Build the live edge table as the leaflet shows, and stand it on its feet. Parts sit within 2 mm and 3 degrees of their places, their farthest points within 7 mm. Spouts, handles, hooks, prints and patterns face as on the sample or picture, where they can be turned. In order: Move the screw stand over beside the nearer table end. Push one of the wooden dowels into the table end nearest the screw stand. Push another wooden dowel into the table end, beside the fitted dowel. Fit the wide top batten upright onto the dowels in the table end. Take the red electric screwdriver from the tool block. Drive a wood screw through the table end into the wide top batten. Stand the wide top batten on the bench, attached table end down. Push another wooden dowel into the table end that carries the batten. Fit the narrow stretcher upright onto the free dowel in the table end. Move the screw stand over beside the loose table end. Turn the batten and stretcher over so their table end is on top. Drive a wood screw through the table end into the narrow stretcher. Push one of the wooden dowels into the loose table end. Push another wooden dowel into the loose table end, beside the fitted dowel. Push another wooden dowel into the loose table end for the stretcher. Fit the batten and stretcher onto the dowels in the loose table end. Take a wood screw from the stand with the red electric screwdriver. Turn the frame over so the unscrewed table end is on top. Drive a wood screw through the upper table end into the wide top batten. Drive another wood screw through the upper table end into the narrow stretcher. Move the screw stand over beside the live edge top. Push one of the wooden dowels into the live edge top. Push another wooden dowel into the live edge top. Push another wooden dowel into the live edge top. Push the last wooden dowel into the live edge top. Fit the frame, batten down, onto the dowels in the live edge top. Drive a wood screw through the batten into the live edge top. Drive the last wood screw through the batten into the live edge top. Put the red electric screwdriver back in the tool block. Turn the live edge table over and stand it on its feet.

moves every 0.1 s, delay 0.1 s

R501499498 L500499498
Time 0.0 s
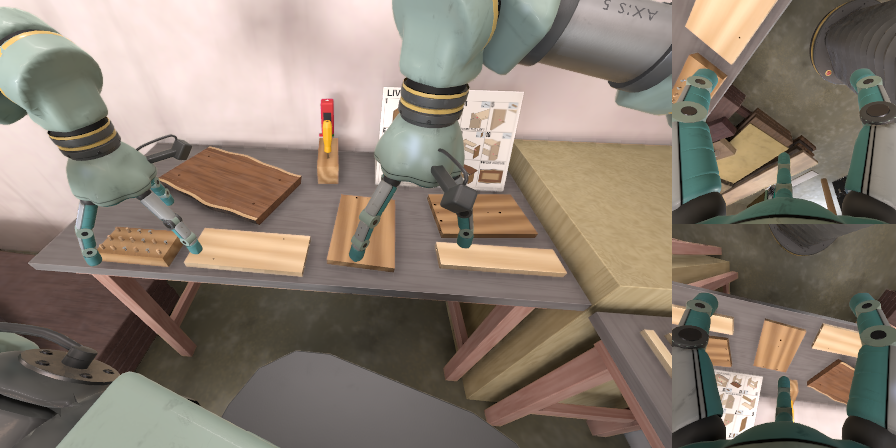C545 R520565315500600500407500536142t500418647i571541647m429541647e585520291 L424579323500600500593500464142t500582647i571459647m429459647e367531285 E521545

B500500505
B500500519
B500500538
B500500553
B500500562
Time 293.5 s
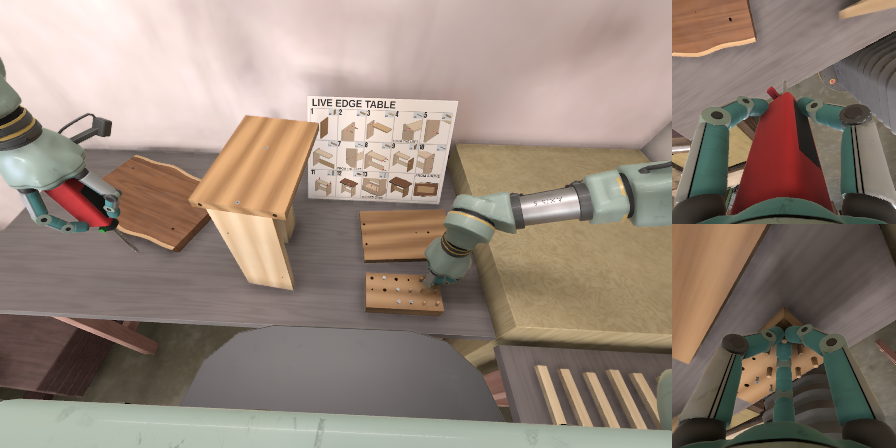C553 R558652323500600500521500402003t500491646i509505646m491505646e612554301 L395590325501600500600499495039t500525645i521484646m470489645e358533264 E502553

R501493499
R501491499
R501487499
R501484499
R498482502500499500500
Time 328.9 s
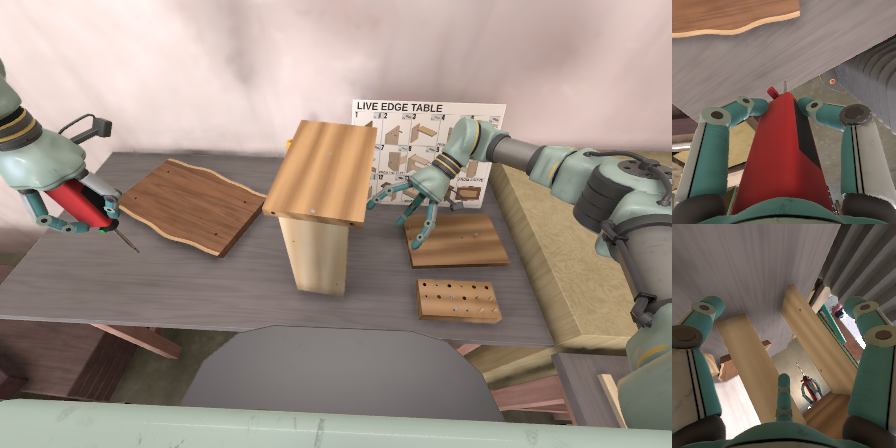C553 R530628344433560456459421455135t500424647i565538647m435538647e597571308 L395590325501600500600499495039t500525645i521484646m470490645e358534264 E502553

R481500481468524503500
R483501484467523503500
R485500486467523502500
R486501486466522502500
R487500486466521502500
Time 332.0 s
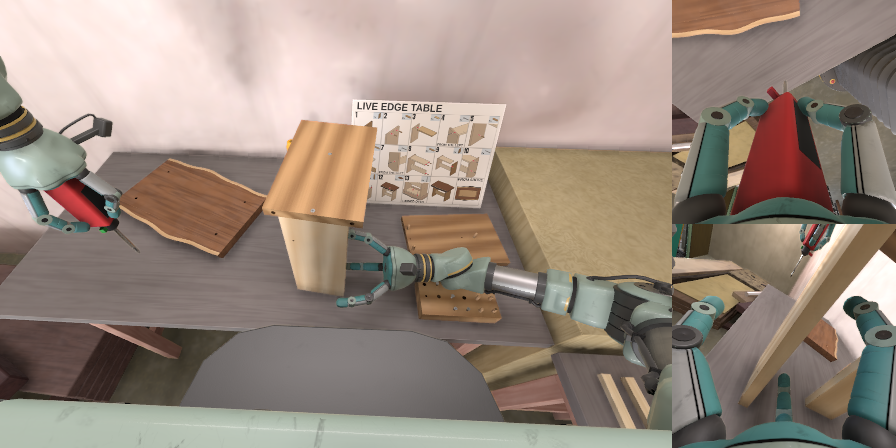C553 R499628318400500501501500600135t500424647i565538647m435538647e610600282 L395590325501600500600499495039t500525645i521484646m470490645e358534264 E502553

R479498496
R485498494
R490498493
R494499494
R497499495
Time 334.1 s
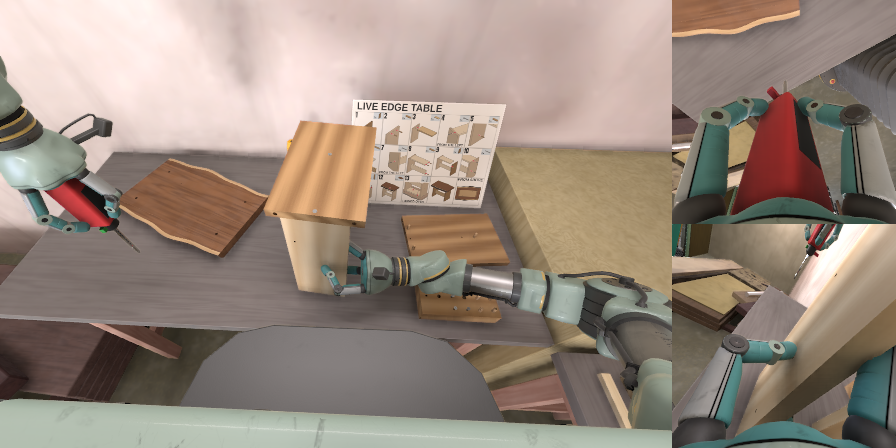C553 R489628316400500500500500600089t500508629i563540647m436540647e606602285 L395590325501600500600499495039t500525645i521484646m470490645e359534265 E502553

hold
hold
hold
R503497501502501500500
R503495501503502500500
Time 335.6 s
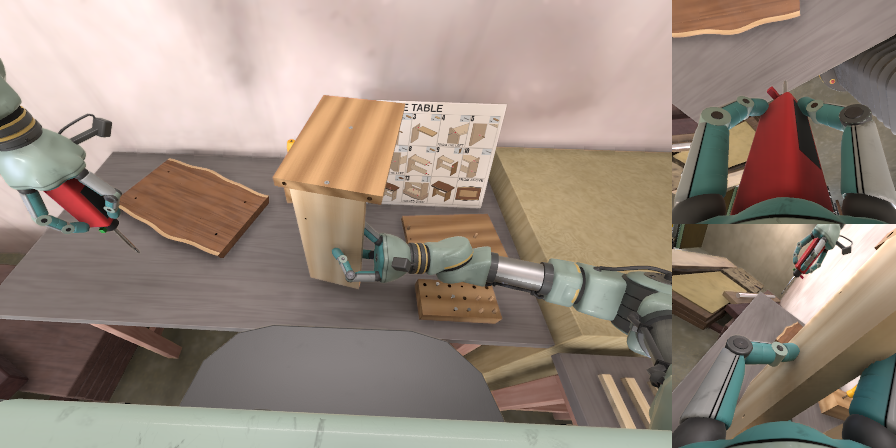C553 R500609315400494503503487599088t500510628i556550644m439536644e616594280 L395590325501600500600499495039t500525645i521484646m470490645e358534263 E502553

R548476497506503508500
R549476497506503508500
R549476497506502507500
R548477498506502507500
R548478499507503508500
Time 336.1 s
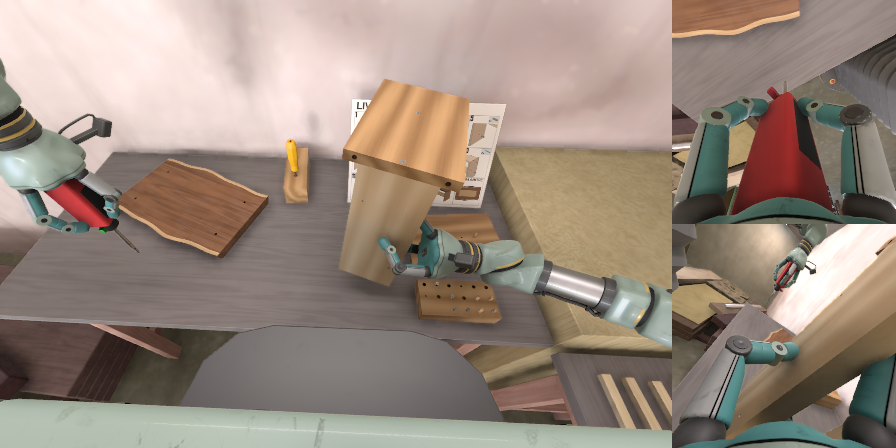C553 R523600315402480507510487599087t500509628i554552644m440535644e627588266 L395590325501600500600499495039t500525645i521484646m470490645e358534264 E502553

R548480501507505509500
R549483504506507510500
R549487507506509511500
R548491511506511512500
R547493514506514513500
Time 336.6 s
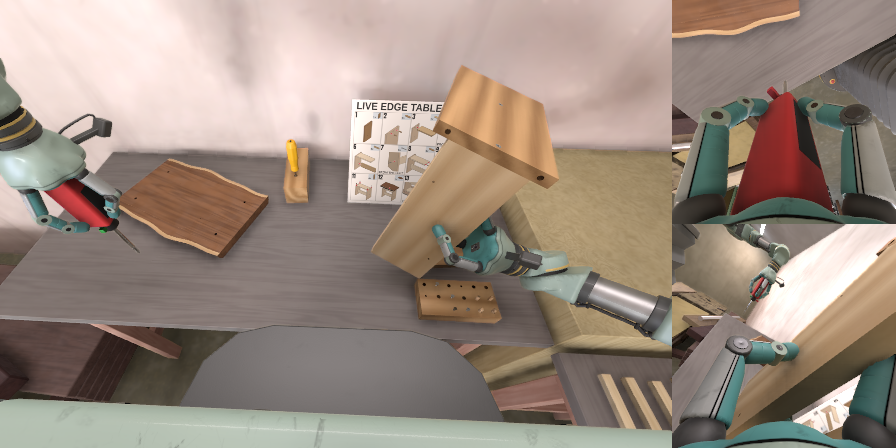C553 R543594319409464518524488596087t500509629i554553644m440535644e633585255 L395590325501600500600499495039t500525645i521484646m470490645e358534264 E502553

R544495518505517512500
R540495521504519511500
R537496524502521509500
R534496527501522508500
R533496529499524505500
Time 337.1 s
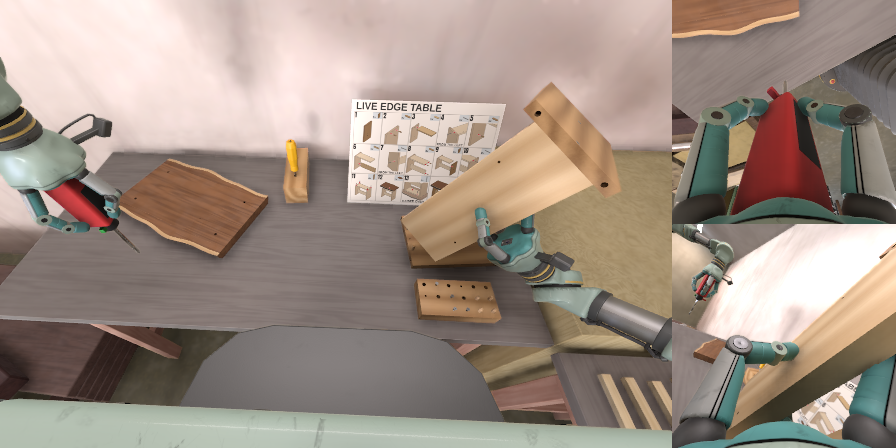C553 R565593332431445547557499582087t500509629i553554644m440535645e632589249 L395590325500600500600500495039t500525645i521484646m470490645e358534264 E502553

R532496529498524502500
R530496528495524499500
R526496527493524496500
R517496526491523493500
R508497524489522491500
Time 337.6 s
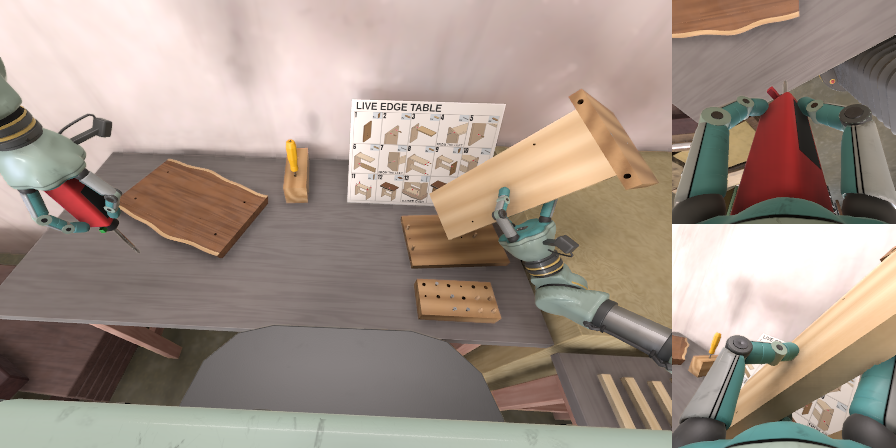C553 R578594345454450574581511558087t500509629i552555643m440534645e633590245 L395590325500600500600500495039t500525645i521484646m470490645e357534264 E502553

R496498521488520488500
R485500518487518486500e498504501
R473501513488514483500
R464503509489511482500
R455505505490508480500
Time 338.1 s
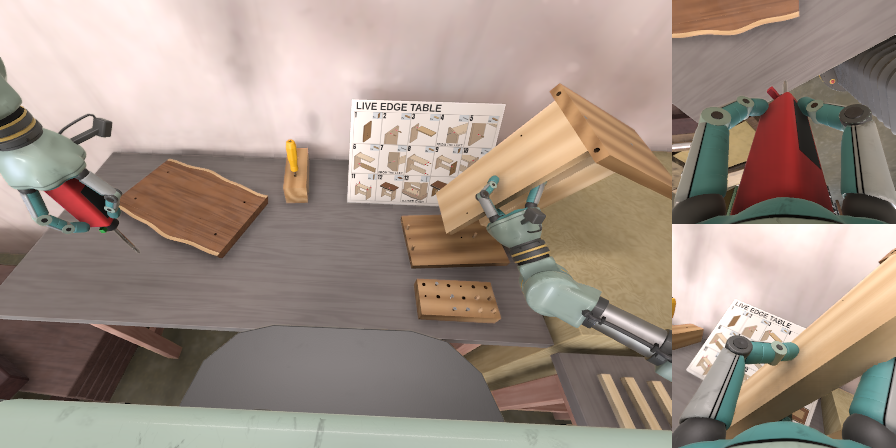C553 R572597354472473592594510531086t500509629i551555643m441534645e630594246 L395590325500600500600500495039t500525645i521484646m470490645e358534264 E502553

R450506503490507480500
R449508502490506479500
R451510502490505479500
R458513502491504479500
R467514501493503481500
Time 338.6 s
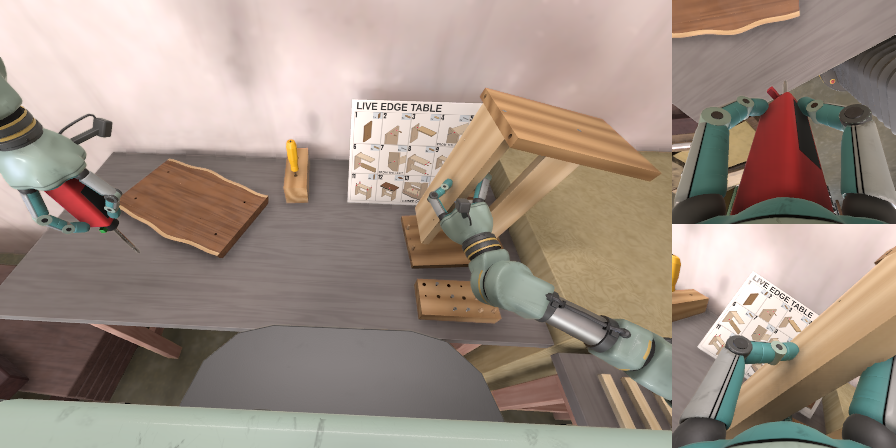C553 R549604356478496598597492521084t500509629i549554644m441533645e621604257 L395590325500600500600500495039t500525645i521484646m470490645e358534264 E502553

R480515500496502484500
R490514499498501489500
R498511498
R500507497500500494500
R501503498
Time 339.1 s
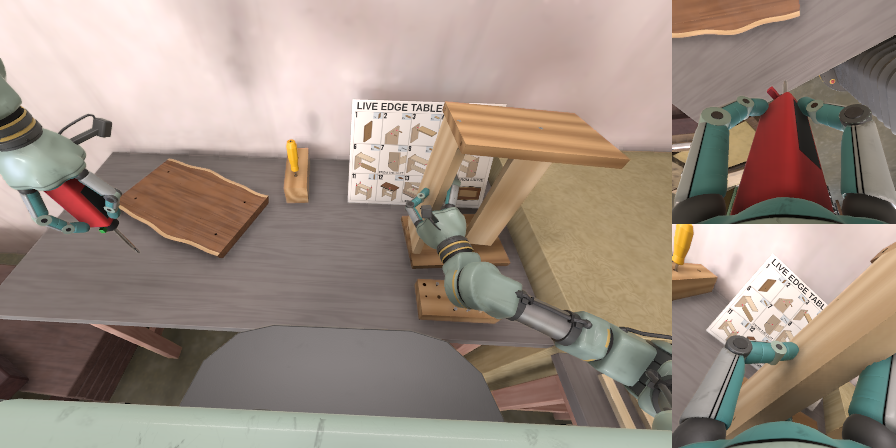C553 R545611356480501598597486520083t500509629i549553645m441533645e616608260 L395590325501600500600499495039t500525645i521484646m470490645e358534264 E502553

hold
hold
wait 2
R501496498
E492496
E470483
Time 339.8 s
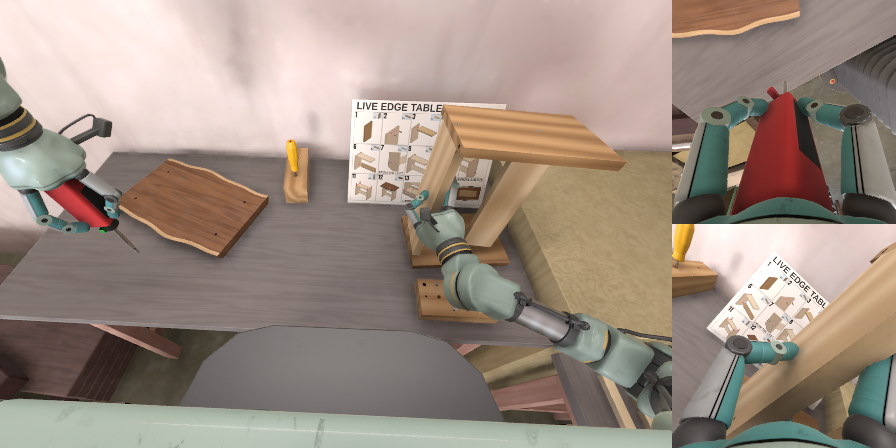C553 R544611357479501598597486521083t500509629i548552645m441533645e616608261 L394590324501600500600499495039t500525645i521484646m470490645e358534263 E502553

E438465
E411449
E400443
E412450
E442467
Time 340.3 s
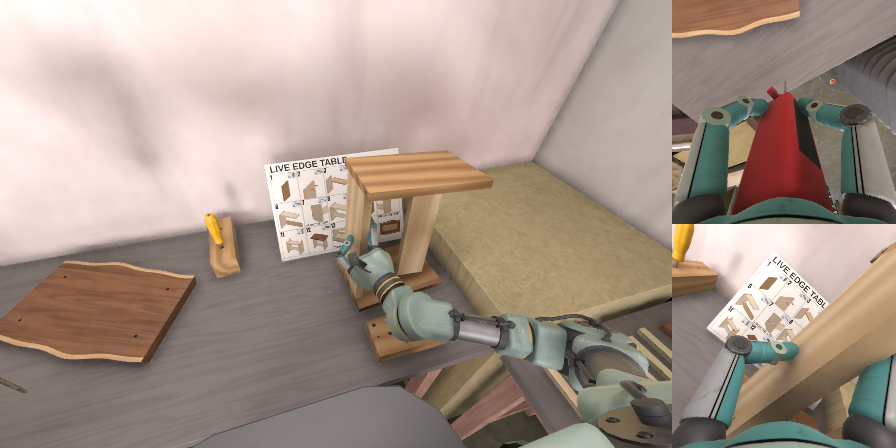C538 R485616361439501579578486561083t500509629i548552645m441533645e591614306 L364596267501600500592499539039t500525645i521484646m470490645e357540196 E476538

hold
hold
hold
hold
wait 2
R501496499505498496500
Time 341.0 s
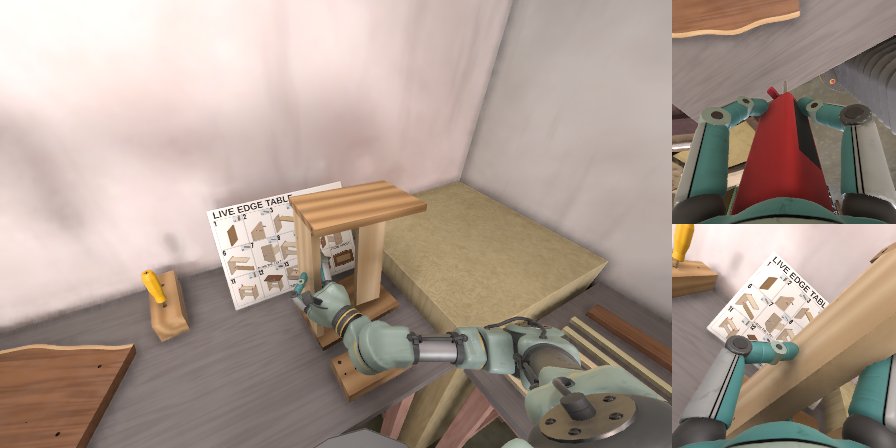C536 R476617360434501575574485566083t500509629i548552645m441533645e586615311 L361597258501600500589499545039t500525645i521484646m470490645e360540186 E473536

R501494499507496497500
R501493499509494497500
R500493499510492497500
R500494499510493497500
R500494499508494497500
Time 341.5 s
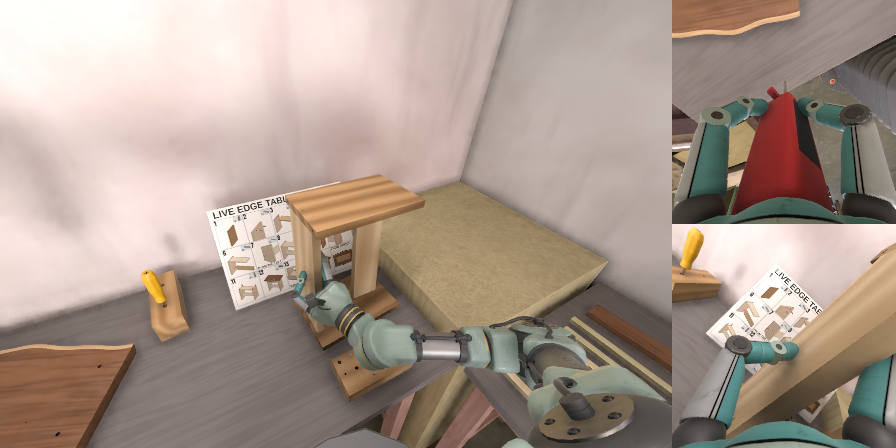C536 R475616360427492568568480571083t500509629i549552645m441534645e588613311 L361597258500600500589499545039t500525645i521484646m470490645e360540186 E473536

R501495499506496497500
hold
hold
hold
hold
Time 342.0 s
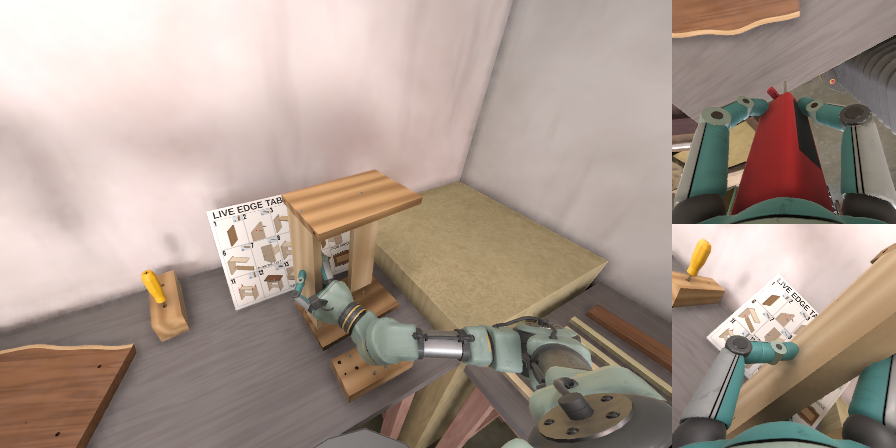C536 R475615360425491565566479572083t500509629i548552645m441534645e589613310 L361597258500600500589499545039t500525645i521484646m470490645e360540186 E473536

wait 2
R501497499
R501499499
R501503499
R501507499
R501510499504501496500
R501510498
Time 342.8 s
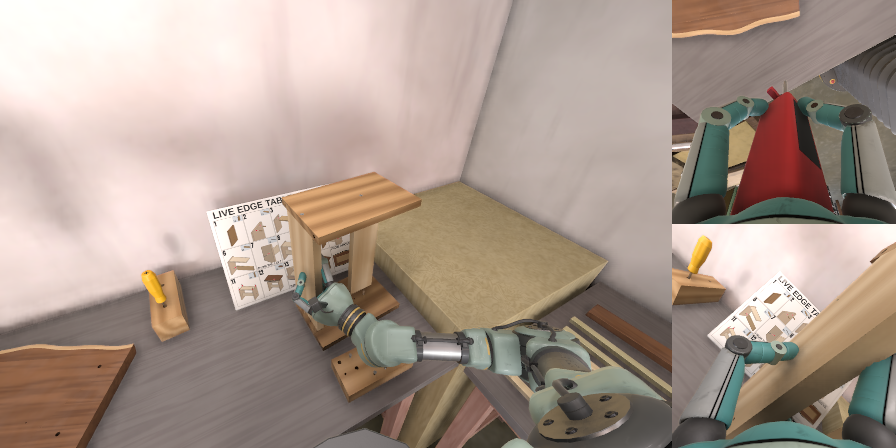C536 R475619360425490566566479572083t500509629i548552645m441534645e588615309 L361597258500600500589499545039t500525645i521484646m470490645e360540186 E473536

R501510498
R501507499
R502504500
R502502500
R502502499
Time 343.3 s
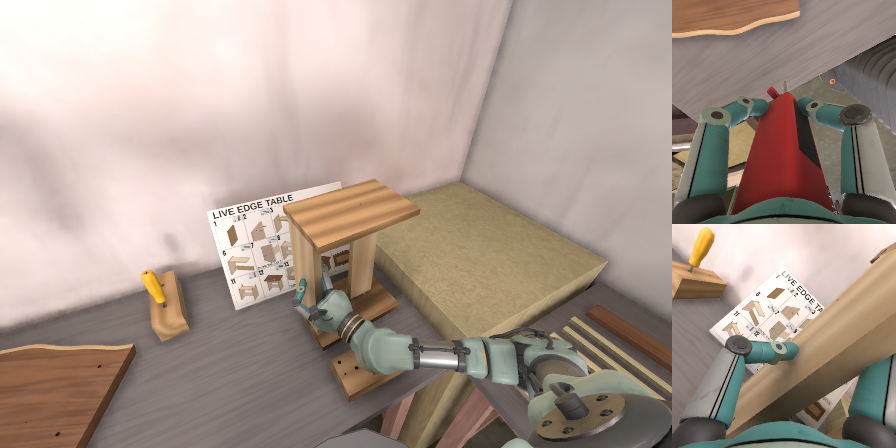C536 R475623360426490566566478572083t500509629i548552645m441534645e588617307 L361597258501600500589499545039t500525645i521484646m470490645e360540186 E473536

R501501498
R501501499502500497500
R501500499501500498500
R501500499499500500500
R501500499498500501500
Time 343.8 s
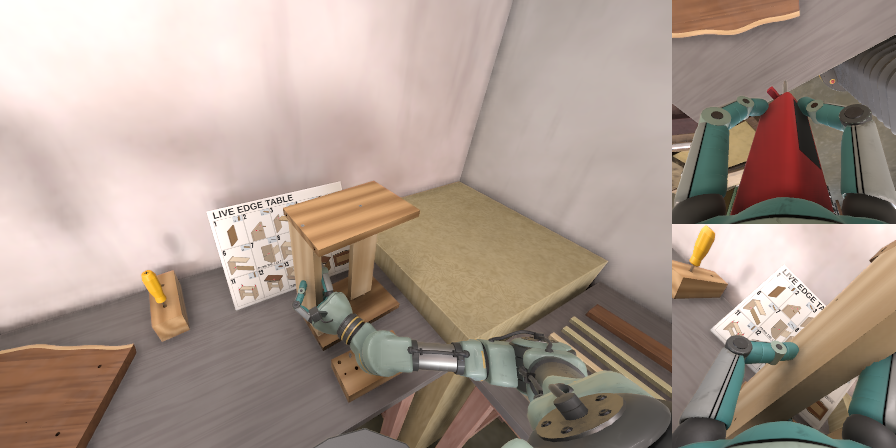C536 R475624360426490566567481572083t500509629i549551645m442535645e587618307 L361597258501600500589499545039t500525645i521484646m470490645e360540187 E473536

R501501499498499501500i512486502m496501502
R502501499498499501500i513487501m498497503
R502501499498499502500i514487500m500492504
R502501500498499501500i513486501m499488504
R502501500499499501500i511485501m498484504
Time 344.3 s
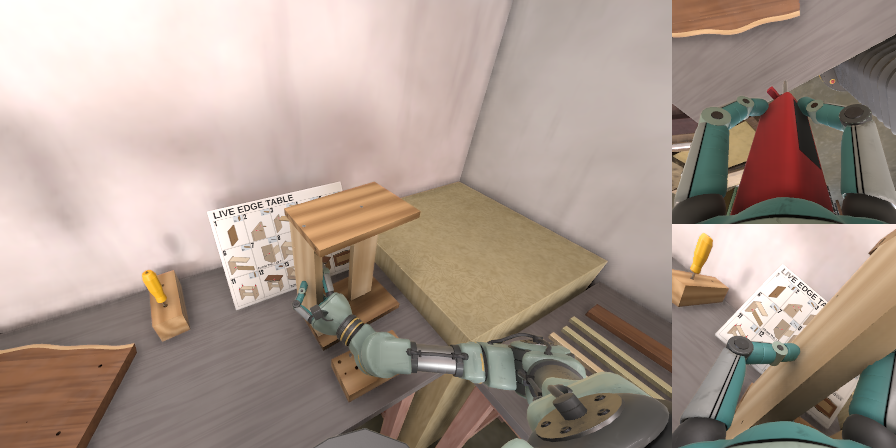C536 R475625360426490567568488573091t500510628i558550645m439540647e587619306 L361597258501600500589499545039t500525645i521484646m470490645e360540187 E473536

Ri508483502m497480502
R502500500500499500500i504481503m499479501
hold
hold
hold
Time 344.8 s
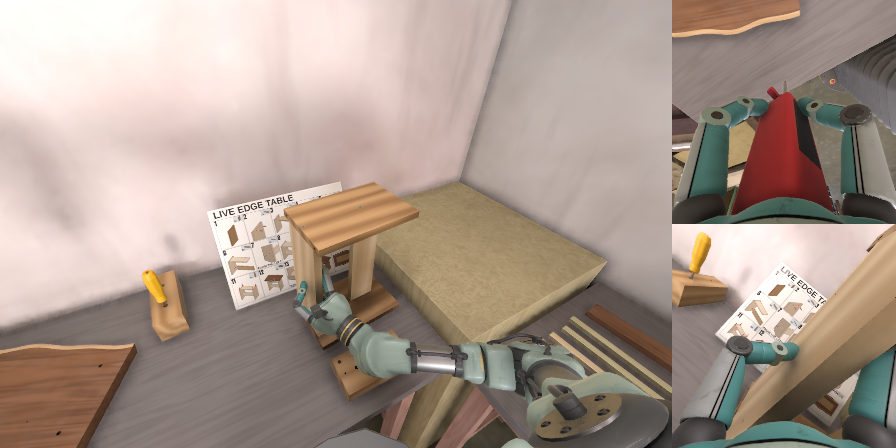C536 R475625360427490568568489572089t500510629i558548645m438538648e586619306 L361597258501600500589499545039t500525645i521484646m470490645e360540187 E473536

R502501500498498503500t500508491i500496500m500498499
R503501501t500500501i500500499m500501500
R504500502t500499500i502501500m499500500
R506499503t500497501i503501501m496499502
R505498504t500497500i504502501m496499501
R505498503t500483506i507500500m496500500
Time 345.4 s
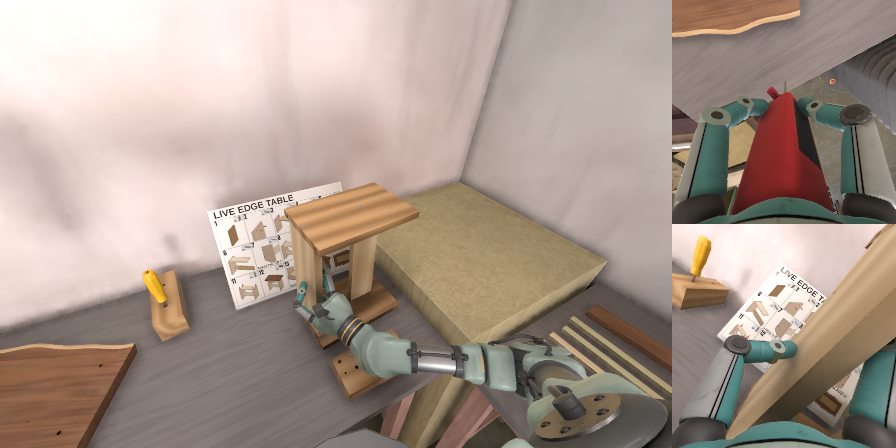C536 R476625361426489567567491573092t500505631i562550645m435541648e587619306 L361597258501600500589499545039t500525645i521484646m470490645e360540188 E473536

R504498502t500453513i507496501m496500499
Rt500429512i506493501m496500499
Rt500439508i504493501 Lt499469482i461524468m546523465
Rt500462502m498500499
Rt500484500i501497500m498500499
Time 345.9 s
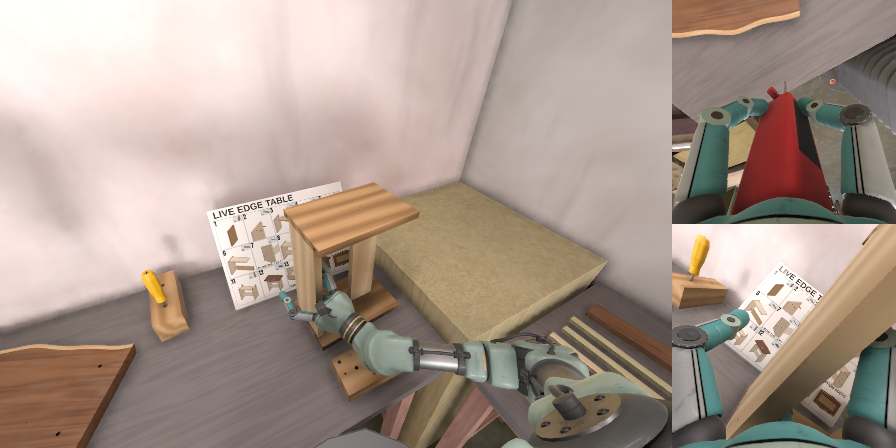C536 R477625361426489566567492574136t500434646i570543646m431541648e588618306 L361597258501600500589499545039t500525645i521484646m470490645e360540187 E473536

hold
hold
R501499500
Ri501499501
R500498500
hold
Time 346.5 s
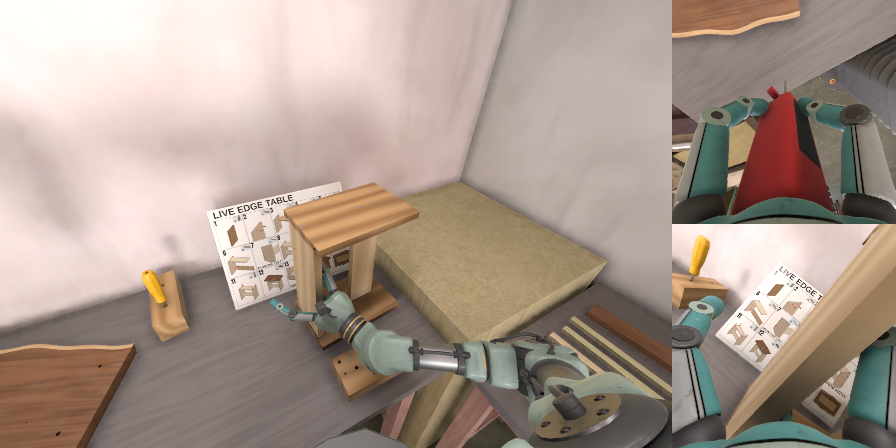C536 R476625362426489566567492574142t500424646i572542646m429541647e587619306 L361597258501600500589499545039t500525645i521484646m470490646e360540187 E473536

Ri499498500
Ri499498500
hold
Rm501500500
Ri499498501m503499500
Rm504498500
Rm504497500
R502499499
hold
R500499499i499497501
R498499498 B500498500
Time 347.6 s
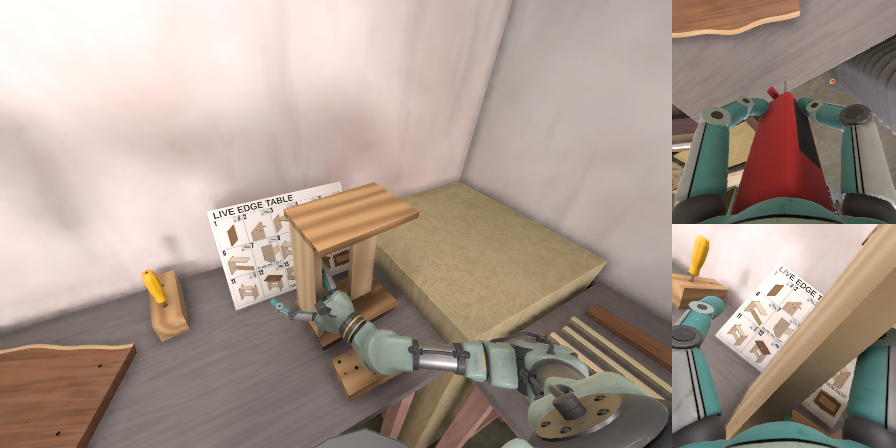C536 R476625362426489566567492574140t500424646i571541647m435537647e587619306 L361597258501600500589499545039t500525645i521484646m470490646e360540187 E473536

R496499497 B500495500
R495499496 B500493500
R494499495 B500491500
R492498494 B500490500
R490498493 B500488500
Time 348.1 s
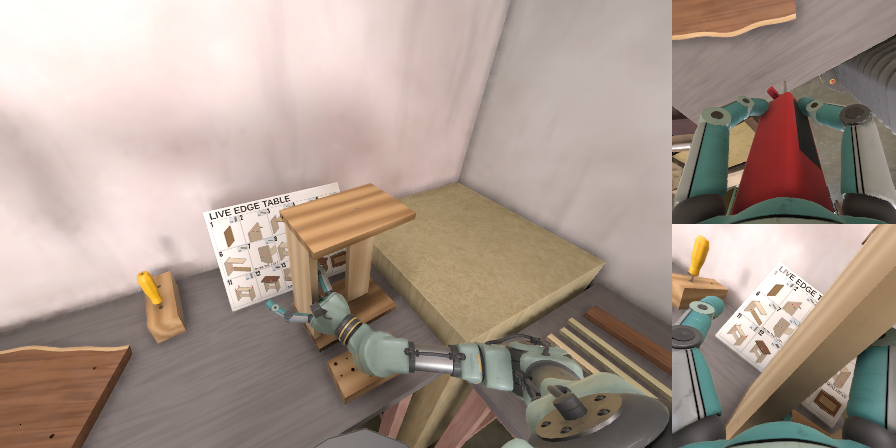C536 R473625360426489567567492573139t500424646i571541647m435537647e585620306 L361597258501600500589499545039t500525645i521484646m470490646e360540187 E473536

R488498493 B500487500
R487499492 B500485500
R486499492 B500485500
R486499492 B500484500
R485499491i499499500 B499484500
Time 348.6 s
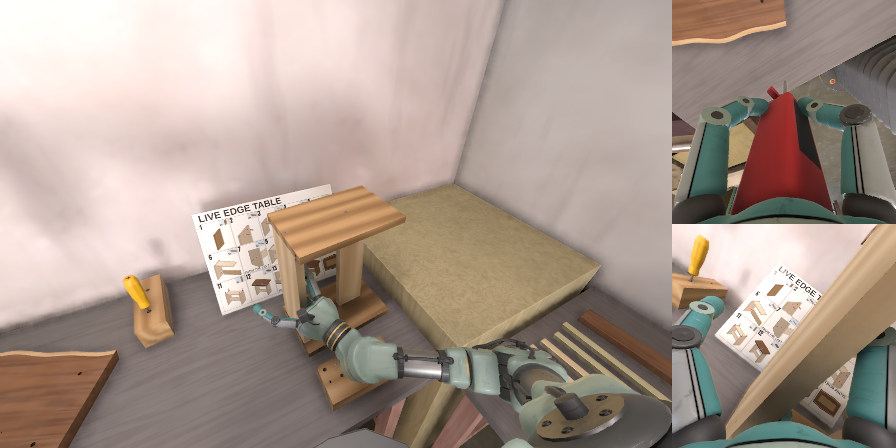C536 R466625356426489566567492573139t500424646i571540647m435537647e578624306 L361597258501600500589499545039t500525645i521484646m470490646e359540187 E473536

R485499491 B499484500
R486499491 B500484500
R486498491 B500484500
R487499492i500500499 B500485500
R488499493i501501500 B500487499
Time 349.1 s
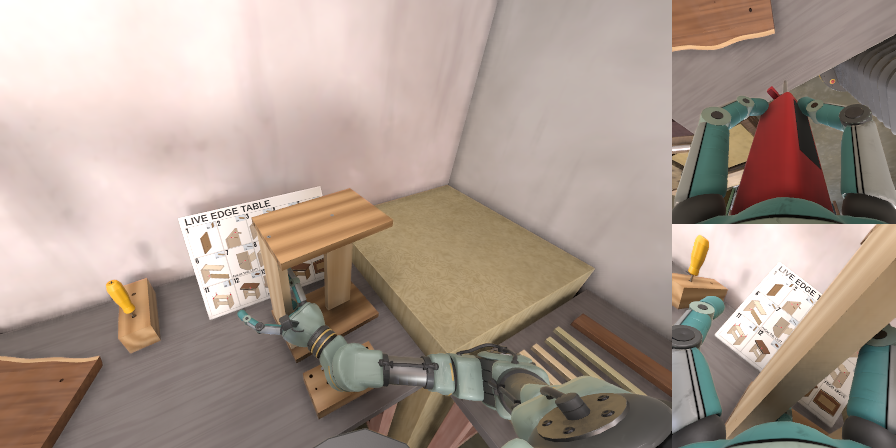C536 R459625353426489566567492574138t500424646i570540647m435537647e573627305 L361597258501600500589499545039t500525645i521484646m470490646e360540187 E473536

R489499493 B500488499
R490498494 B500489500
R492498494 B500491501
R494498496 B500493500
R496499497 B500495500
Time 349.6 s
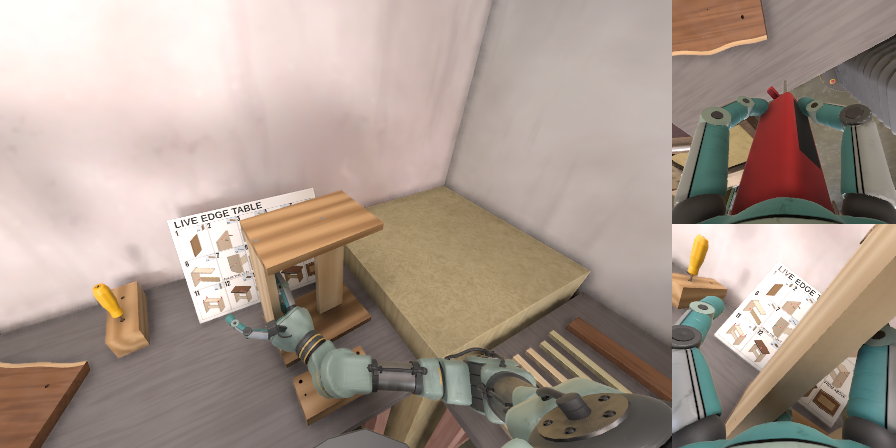C536 R454625350426489566567492573139t500424646i571541647m435537647e568629305 L361597258500600500589499545039t500525645i521484646m470490646e360540187 E473536

hold
R500499498 Lt499469482i461523469
Ri498499500
Ri497498500
Ri496498500
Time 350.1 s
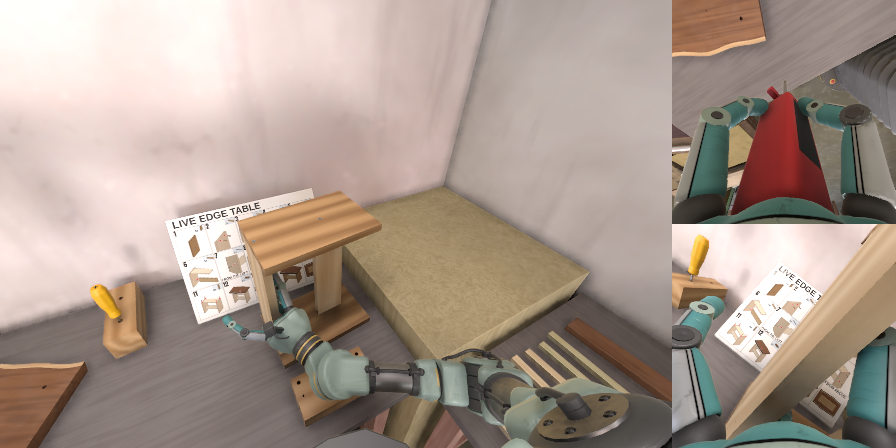C536 R454625350426489566567492573138t500424646i569540647m435537647e568629305 L361597258501600500589499545039t500525645i521484646m470490646e360540187 E473536

Ri496497500
Ri496497500
Ri496497500
hold
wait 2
Ri499498501
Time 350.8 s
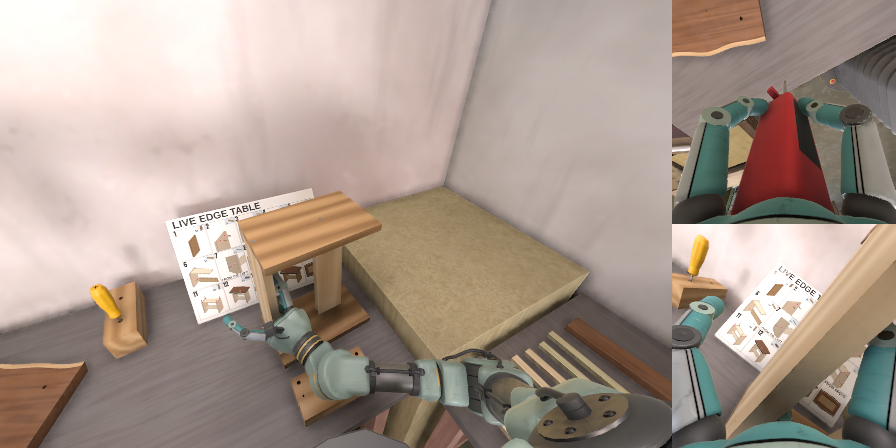C536 R454625350426489566567492574135t500424646i565539646m435537647e568629305 L361597258501600500589499545039t500525645i521484646m470490646e360540187 E473536

hold
R502499499
R503499499i500497501
R504499498
R505499497500500501500
R507499495
R510499493
R514500489
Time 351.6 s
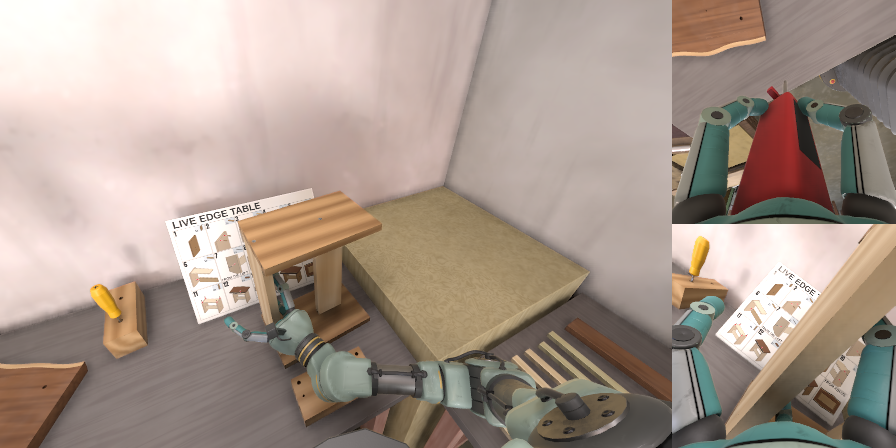C536 R455625349426489566567493574135t500424646i566537647m435537647e570630303 L361597258501600500589499545039t500525645i521484646m470490646e360540187 E473536

R518501484499500500500i500501500
R522502478
R525503473
R525503472
R523503474
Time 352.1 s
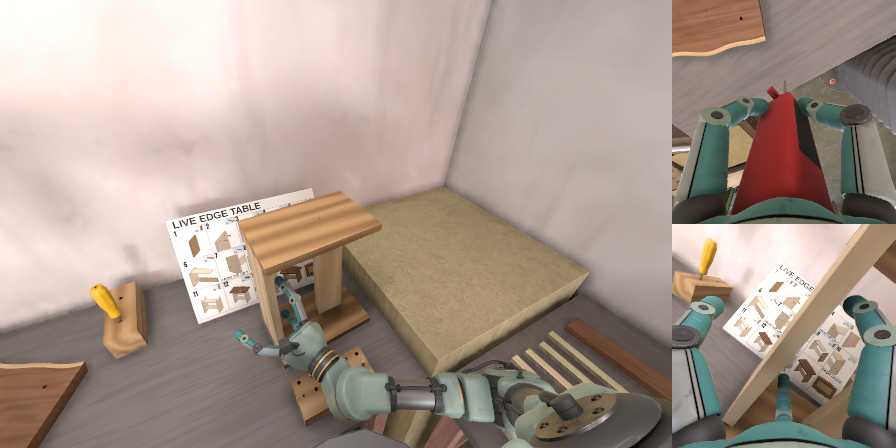C536 R464627340426490566567493574135t500424646i566537647m435537647e579630297 L361597258501600500589499545039t500525645i521484646m470490646e360540187 E473536

R518502480501500501500
R512501486
R507500493
R504499497
hold
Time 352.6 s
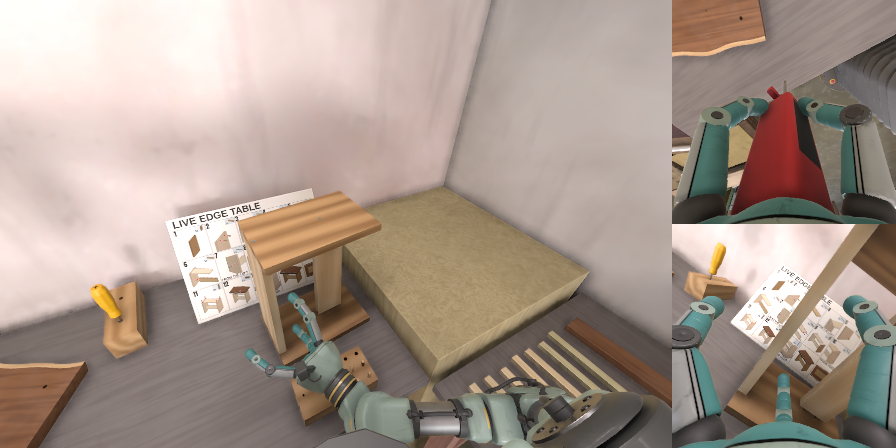C536 R470628333426489566567493574135t500424646i566537647m435537647e584630292 L361597258501600500589499545039t500525645i521484646m470490646e360540188 E473536

hold
hold
Re499497506
Re498491518
Re496486529
Re495483534
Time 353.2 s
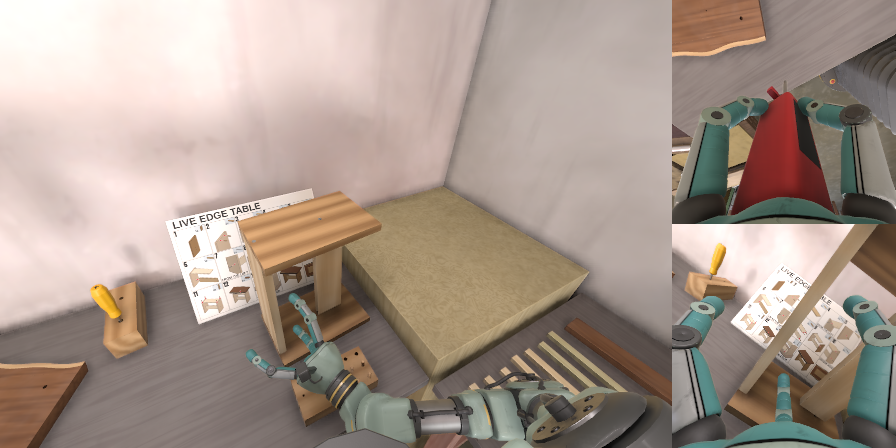C536 R470628333426488566567493574135t500424646i566537647m435537647e583627298 L361597258501600500589499545039t500525645i521484646m470490646e360540188 E473536

Re493481534
Re491481533
Re489480532
Re487481531
Re486480530
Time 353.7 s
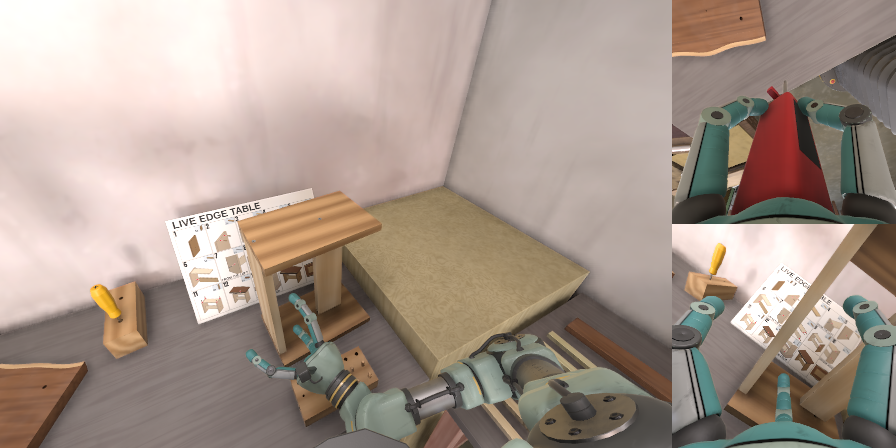C536 R470628333426488566567493574135t500424646i566537647m435537647e580619312 L361597258501600500589499545039t500525645i521484646m470490646e360540187 E473536

Re484480529
Re483480527
Re481480526
Re479480525
R501499499e477480525
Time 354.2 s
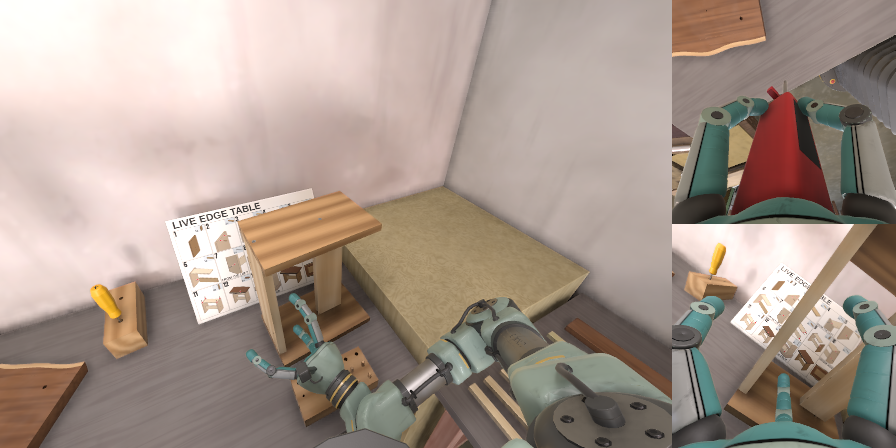C536 R470628333426488566567493574135t500424646i566537647m435537647e572610324 L361597258501600500589499545039t500525645i521484646m470490646e360540187 E473536

Re475480523
Re474479522
Re473480520
hold
hold
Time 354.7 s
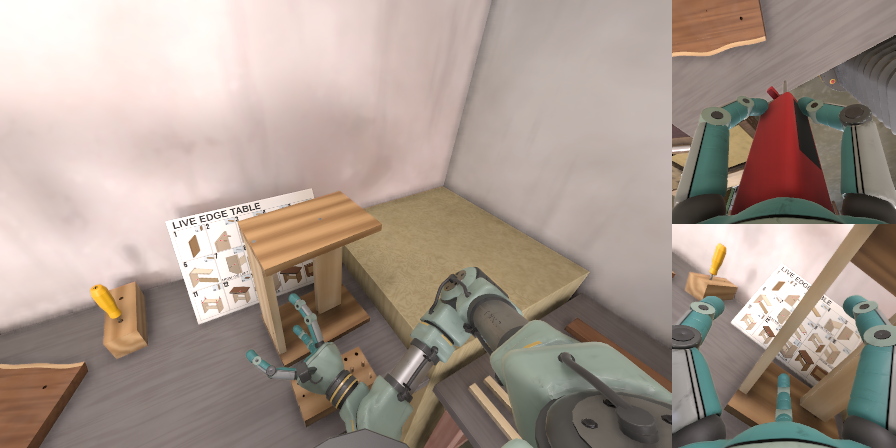C536 R470628333426489566567493574135t500424646i566537647m435537647e561601333 L361597258501600500589499545039t500525645i521484646m470490646e360540187 E473536

hold
R502498499
R503495497502500502500
R504490495504499504500e500501499
R506483491509499507500e504504497
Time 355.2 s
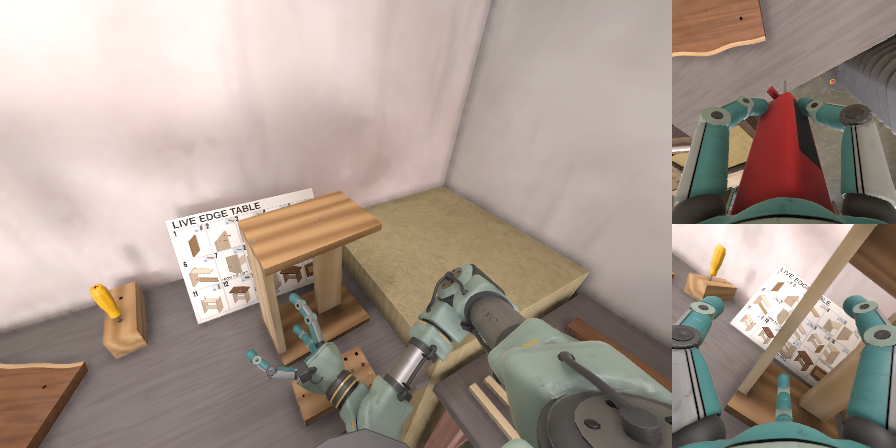C536 R471626332426486566567493574135t500424646i566537647m435537647e562602333 L361597258501600500589499545039t500525645i521484646m470490646e360540187 E473536

R508476487512498510500
R510469483516498513500 Lt499469482i461522469m546524464
R512463481519497515500
R513460480521497517500
R513460479521497517500
